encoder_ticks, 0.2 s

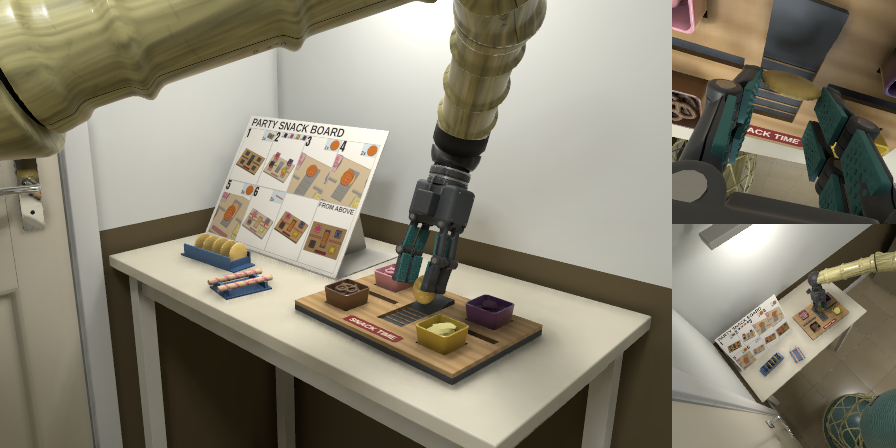R joints 116 37 40 88 -50 -75 37, 751 -286 75, -35 5 -93, -13 -99 -1, 45. Torso joints 658. Base. Camera -21 -773 417, 73 63 -27, 65 -76 0
3372,2464,2500,3052,1484,1191,2468,45,658,0,0,2048

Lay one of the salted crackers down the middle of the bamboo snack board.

3364,2462,2496,3052,1482,1204,2468,41,658,0,0,2048
